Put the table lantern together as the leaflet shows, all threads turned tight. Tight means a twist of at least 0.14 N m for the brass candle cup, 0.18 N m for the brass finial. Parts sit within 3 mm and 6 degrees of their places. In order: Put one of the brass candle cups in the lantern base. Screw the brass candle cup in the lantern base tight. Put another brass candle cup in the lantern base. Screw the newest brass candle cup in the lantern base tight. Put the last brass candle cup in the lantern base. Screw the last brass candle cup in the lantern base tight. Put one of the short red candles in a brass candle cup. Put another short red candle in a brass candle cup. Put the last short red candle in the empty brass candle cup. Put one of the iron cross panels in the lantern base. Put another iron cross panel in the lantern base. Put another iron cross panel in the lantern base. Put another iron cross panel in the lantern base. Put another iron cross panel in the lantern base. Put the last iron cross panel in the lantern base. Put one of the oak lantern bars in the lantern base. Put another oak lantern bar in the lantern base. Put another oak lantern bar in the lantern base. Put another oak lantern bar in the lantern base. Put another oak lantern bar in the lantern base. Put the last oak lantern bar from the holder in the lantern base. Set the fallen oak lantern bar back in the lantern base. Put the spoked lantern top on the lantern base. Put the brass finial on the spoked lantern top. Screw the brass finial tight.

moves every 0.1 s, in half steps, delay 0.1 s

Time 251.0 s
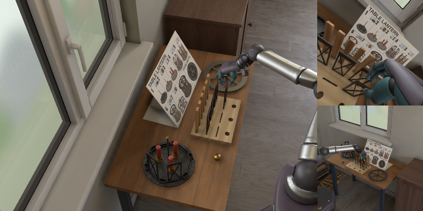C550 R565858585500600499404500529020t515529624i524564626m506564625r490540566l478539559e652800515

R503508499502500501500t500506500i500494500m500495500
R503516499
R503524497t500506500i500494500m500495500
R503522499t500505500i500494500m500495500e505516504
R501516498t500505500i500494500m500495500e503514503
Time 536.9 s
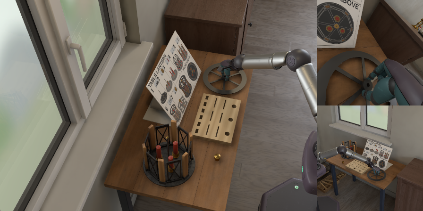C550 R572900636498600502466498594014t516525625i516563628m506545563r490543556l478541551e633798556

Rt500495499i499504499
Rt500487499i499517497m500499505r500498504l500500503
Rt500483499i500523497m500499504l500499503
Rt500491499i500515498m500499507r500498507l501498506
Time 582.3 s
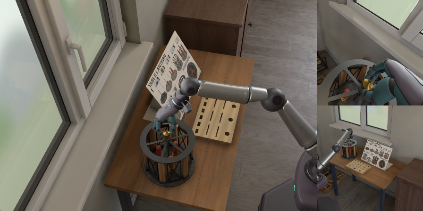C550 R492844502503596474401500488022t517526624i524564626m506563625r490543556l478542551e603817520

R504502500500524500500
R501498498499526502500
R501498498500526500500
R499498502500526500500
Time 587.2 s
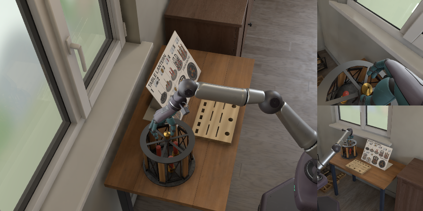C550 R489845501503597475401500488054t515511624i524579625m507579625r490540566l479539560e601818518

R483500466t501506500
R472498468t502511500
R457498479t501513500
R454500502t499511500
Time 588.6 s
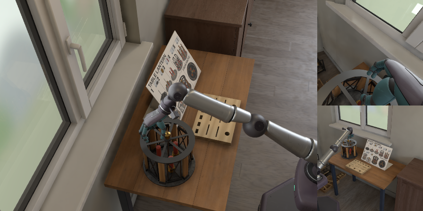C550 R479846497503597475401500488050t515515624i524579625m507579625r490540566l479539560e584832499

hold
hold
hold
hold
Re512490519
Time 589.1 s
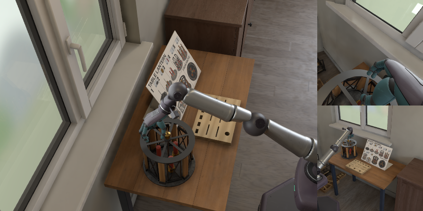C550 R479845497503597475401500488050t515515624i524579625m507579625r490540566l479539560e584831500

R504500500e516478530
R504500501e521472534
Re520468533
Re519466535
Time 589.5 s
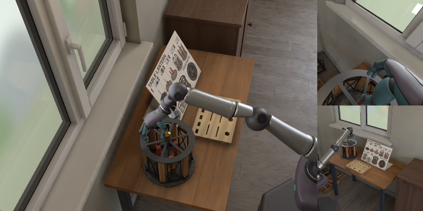C550 R479845497503597475401500488050t516515624i524579625m507579625r490540566l479539560e587828504

Rt499499500e518460537
Re517458534
Re516456532
Re515456529
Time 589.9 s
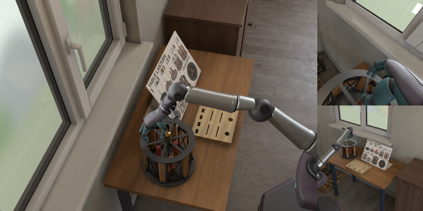C550 R479845497503597475401500488050t516515624i524579625m507579625r490540566l479539560e590821510

Re513456527
Rt499498500e510456525
Re509456523
Rt498498500e507456522
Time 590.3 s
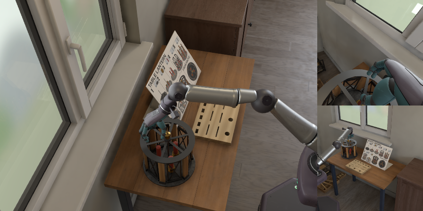C550 R479845497503597475401500488050t515515624i524579625m507579625r490540566l479539560e592813515

Re506458519
Re504460519
Re504462517
Re503464514
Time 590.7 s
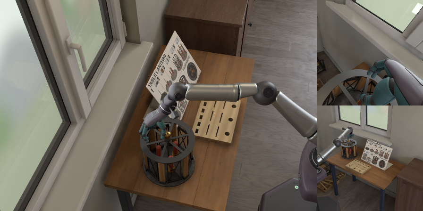C550 R479845497503597475401500488050t515515624i524579625m507579625r490540566l479539560e593805519

Re502468511
Re500474511
R502498501499500502500e501478509
Re499482508
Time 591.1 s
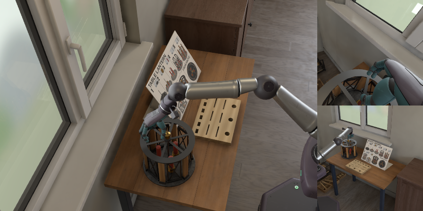C550 R479846497503597475401500488050t515515624i524579625m507579625r490540566l479539560e593798521

Rt498497500
Re499492504
hold
hold
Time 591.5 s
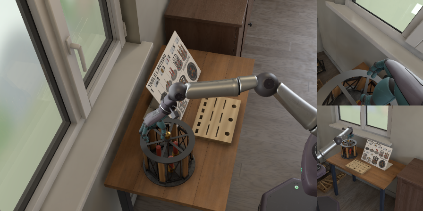C550 R479845497503597474401499488050t515514624i524579625m507579625r490540566l479539560e594796522

R504498501
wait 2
R497498518500500500500
R494498534
R509498544
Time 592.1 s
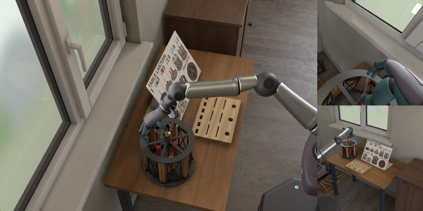C550 R479845498503597474401500488050t516514625i524579625m507579625r490540566l479539560e593795522

R531498542
R543496527500500500500t498497500
R542496514t499494500
R533496493t501494500
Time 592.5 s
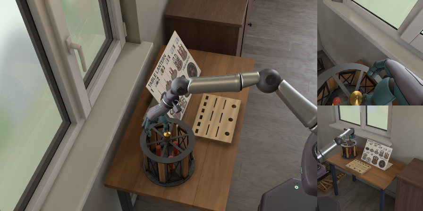C550 R483846505503597475401500489048t512516624i524579625m507579625r490540566l479539560e596795526

R523496483
R515498478t503497500
R507498477t505499500
R505498476t507501500
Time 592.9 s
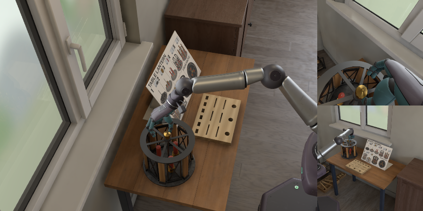C550 R486846504503597475401500489055t509510624i524579625m507579625r490540566l479539560e600791528

R504498474t508504501
R500496466t509507501
R493496461t509510501
R470496465t507512500
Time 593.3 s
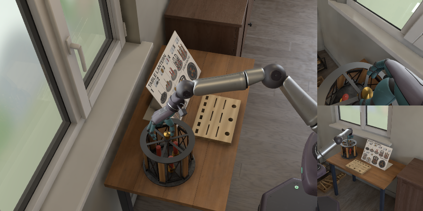C550 R487846499503597474401500488059t515506624i524579625m507579625r490540566l479539560e601790528

R453498484t503511500
R451500516t499504500
R467500543t496499500
R499498553t496497500
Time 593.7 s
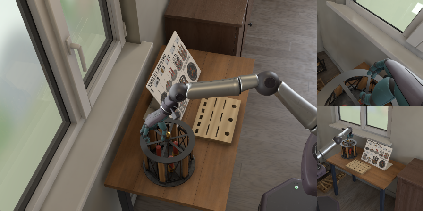C550 R479846497503597474401500488047t519518624i524579625m507579625r490540566l479539560e594794522

R528496545t497497500
R542496529
R542498514t498494500e534484534
R534500496t500490501e526486523
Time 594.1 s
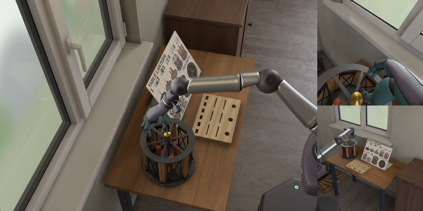C550 R482845505503597474401500489043t514522624i524579625m507579625r490540566l479539560e596794525

R526500482t502489501
R516500474t503490501
R511500472t506492501
R505500474t508497500
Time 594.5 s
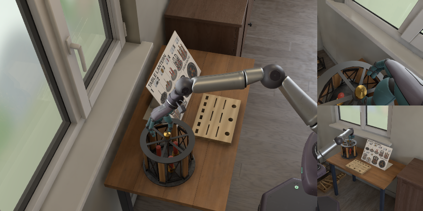C550 R486845504503597475401500489055t509510624i524579625m507579625r490540566l479539560e600791529

R504500474t509501500
R502498467t509506500
R493498461t507509501
R472498466t505511501
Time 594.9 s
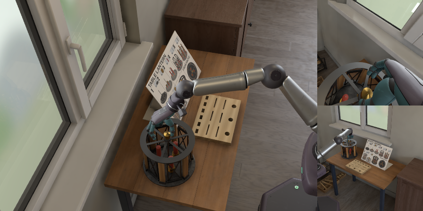C550 R487845499503597474401500488059t517505624i524579625m507579625r490540566l479539560e600790528

R453498482t500508500
R453500516t497504500
R467498543t496501500
R499498553
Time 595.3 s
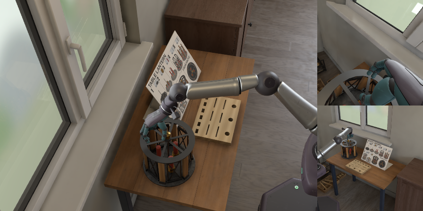C550 R479846497503597474401500488049t518515625i524579625m507579625r490540566l479539560e594794522

R528498545t498499500
R542498529
R542498514
R536500496t500491500
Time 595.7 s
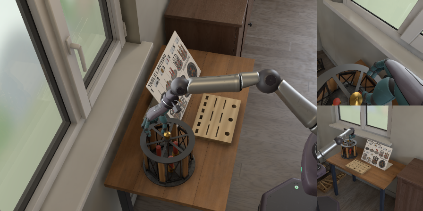C550 R482845505503597474401500489043t514521624i524579625m507579625r490540566l479539560e596794526

R526500482t502490500
R518500475t503490500
R509500471t506492501
R506500472t508496501
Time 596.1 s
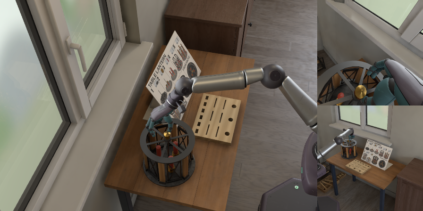C550 R486845504503597475401500489054t509511623i524579625m507579625r490540566l479539560e600791528

R504500472t509501501
R502500467t509505501e496500494
R493498461t508509500
R472498466t505511500
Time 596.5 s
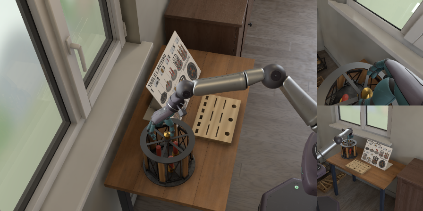C550 R487846499503597474401500488059t517505624i524579625m507579625r490540566l479539560e600790527

R453498482t501509500
R453500516t497503500
R467500543t495500500
R499498553
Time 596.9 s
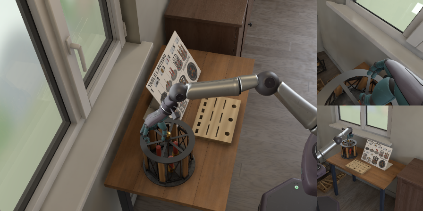C550 R479846497503597474401500488049t518515624i524579625m507579625r490540566l479539560e594794522

R528498545
R542498529
R542498514t499495500
R536500496t500491501
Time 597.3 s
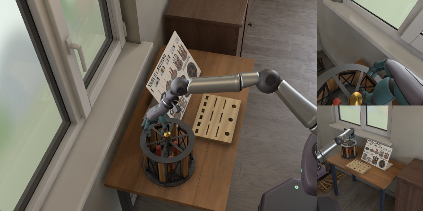C550 R482846505503597475401500489043t514521624i524579625m507579625r490540566l479539560e596795526

R526500482t501490501
R522500476t503491501
R518500475t505493500
R512500479t508496500
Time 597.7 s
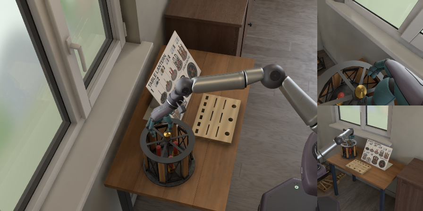C550 R487846504503597475401500489053t509511624i524579625m507579625r490540566l479539560e600791528

Rt508500500
Rt506504501
Rt504506501
Rt503507500
Rt502509500
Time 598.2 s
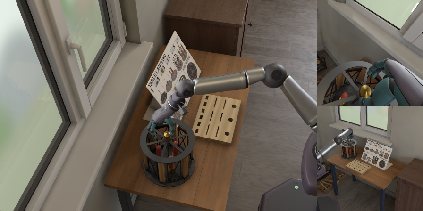C550 R488846502503597474401500488057t516507625i524579625m507579625r490540566l479539560e601790528

Rt502510500
R501498498t502511500
Rt501512500
Rt501512499
R500498496t501513499
R495498490t501514499
R492496482t501515499
R490496470
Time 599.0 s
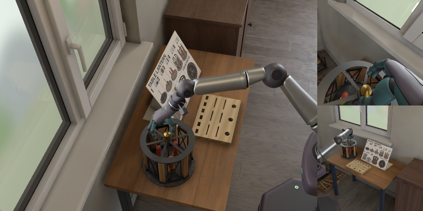C550 R488846501503597474401500488056t515509624i524579625m507579625r490540566l479539560e601789528

R483496466t501517499
R464496471t500518498
R449496489t498516498
R451500522t497507499
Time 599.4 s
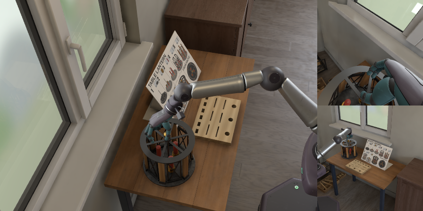C550 R484845496503597474401500489041t517523623i524579625m507579625r490540566l479539560e598790525

R472500545t498493501
R505498553t499489501e503520520
R533498543t500489501
R541496526
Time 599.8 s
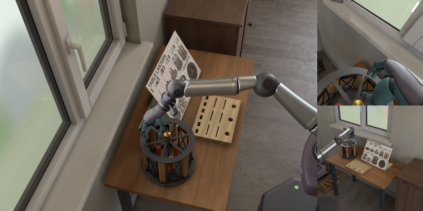C550 R479846503503597474401500489046t515518624i524579625m507579625r490540566l479539560e593796523

R540498509
R531500491t501494501
R524500481t502493501
R514500473t504492501
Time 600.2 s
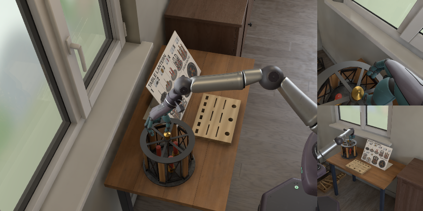C550 R485846505502597475401500489047t511518624i524579625m507579625r490540566l479539560e599793528

R509500471
R504500472t508497500
R503498469t510501500
R499498463t511505500
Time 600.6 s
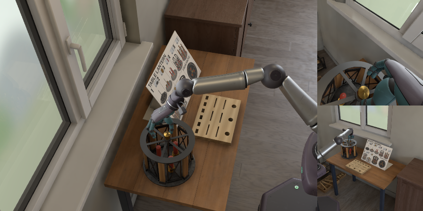C550 R487846502503597475401500488059t510506624i524579625m507579625r490540566l479539560e600791528

R490498460t509509500
R467498468t505512500
R453500489t499507500
R454500521t496502500
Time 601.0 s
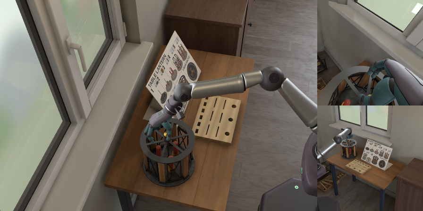C550 R483846496503597474401500488051t520514624i524579625m507579625r490540566l479539560e598790525

R472498545t495500500
R505498553
R533498543t498499500
R541498526
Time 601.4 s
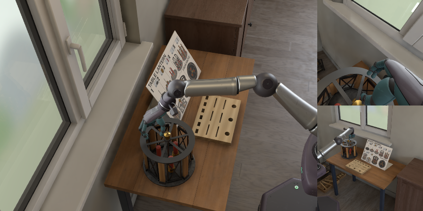C550 R479846503503597474401500489047t516517624i524579625m507579625r490540566l479539560e593796523

R540498509t499494501
R531500492t501493501
R524500481t502492501
R516500476t504493501
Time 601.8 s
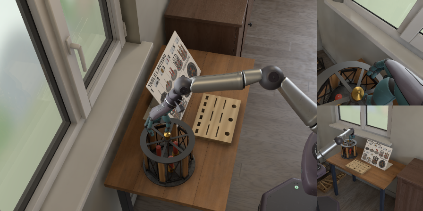C550 R485846505503597475401500489047t511517624i524579625m507579625r490540566l479539560e599792528

R509500471t506494501
R506500472t508498500e499500497
R505500470t510501500
R501500464t511506500
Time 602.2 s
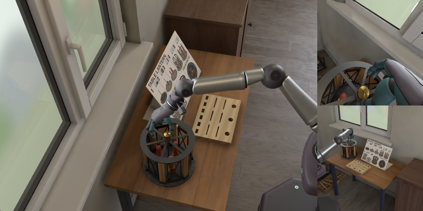C550 R487846502503597475401500488059t510505624i524579625m507579625r490540566l479539560e600790528

R490498460t509509501
R467498468t505512500
R453498489t500507500
R454500521t496502500
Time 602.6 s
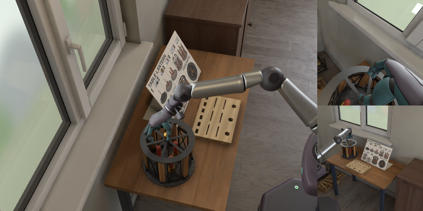C550 R483846496503597474401500488050t520514624i524579625m507579625r490540566l479539560e598791525

R472498545t495500500
R504498553t496499500
R531498542
R542498525
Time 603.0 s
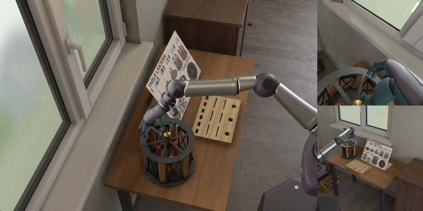C550 R479846503503597474401500489048t516517624i524579625m507579625r490540566l479539560e593797523

R541498509t499495500
R534500494t500491501
R524500481t502490501
R516500476t504490501
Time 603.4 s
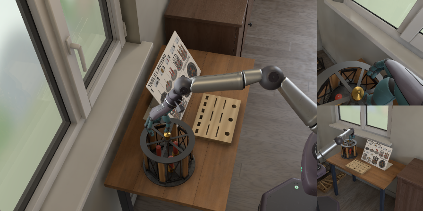C550 R485846505503597475401500489046t511518624i524579625m507579625r490540566l479539560e599792528

R508500473t506493500
R506500472t508497500
R505500470t510501500
R501500464t510505501
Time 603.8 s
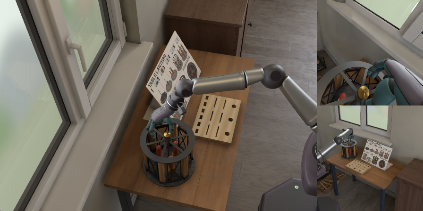C550 R487846502503597475401500488059t511505624i524579625m507579625r490540566l479539560e600790528

R490498460t509509501
R467498468t505511501
R453498489t500508500
R454500521t496503500
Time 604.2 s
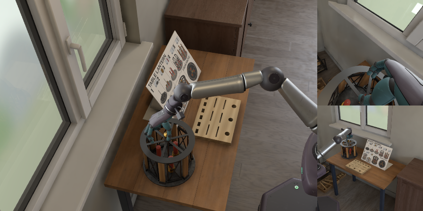C550 R483846496503597474401500488051t521513625i524579625m507579625r490540566l479539560e598790525

R472500545t495500499
R505498553t496499500e500522522
R532498544e526498540
R543498527
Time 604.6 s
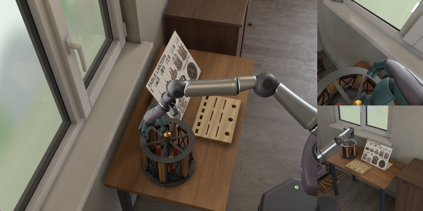C550 R479846503503597474401500489047t516517624i524579625m507579625r490540566l479539560e593796522

R540498509t499494500
R533500491t500492500
R524500481t502492500
R520500476
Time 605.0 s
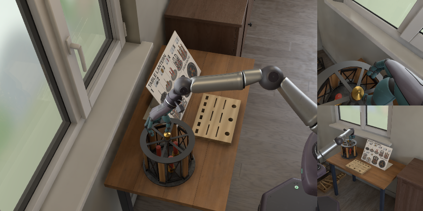C550 R485846505503597475401500489048t511516624i524579625m507579625r490540566l479539560e599793528

R516498476t506495501
R512498481t507498501
Rt508501501
Rt507504500
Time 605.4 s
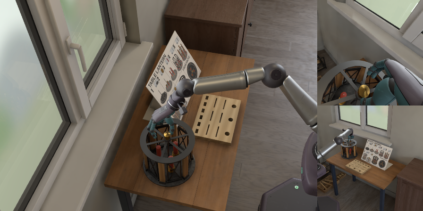C550 R488846502503597475401500488057t513507624i524579625m507579625r490540566l479539560e601790529

Rt505506500
Rt503508500
Rt503509500
R500498489t502510500
R500498472t502511500
R504498461t502512500
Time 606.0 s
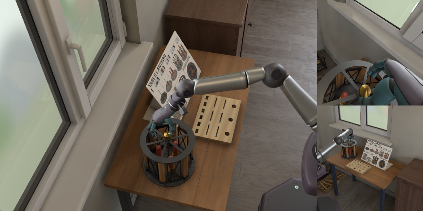C550 R488846502503597475401500488056t516508624i524579625m507579625r490540566l479539560e601790529

R519498473t502513500
R530498505t500511499
R526498540t498500500
R505498553t497495500
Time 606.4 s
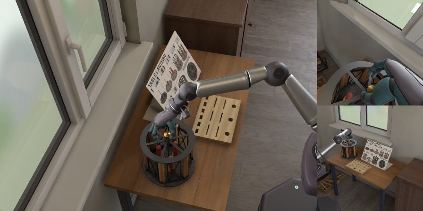C550 R491846499503597475401500489044t518521624i524579625m507579625r490540566l479539560e603787529

R479500545t498494500
R464500523
R464500487
R477498459
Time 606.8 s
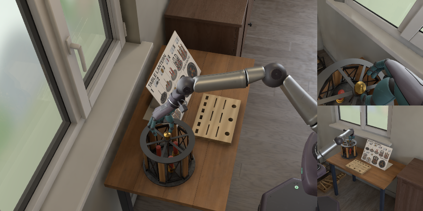C550 R487846506503597474401500489050t515514624i524579625m507579625r490540566l479539560e602791530

R500498444
R521500446t505507500
R539500466t512510501
R541500494t515513501
